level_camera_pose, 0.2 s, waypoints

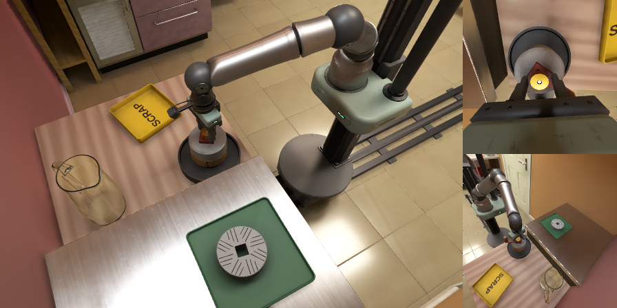R -79 785 582, 0 100 1, -58 0 81, 49. Base. Camera 944, 0 84 54, 100 0 0
R480696396500600501442500581049 B500500500

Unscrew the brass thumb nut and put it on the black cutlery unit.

R480696395500600501442500581049
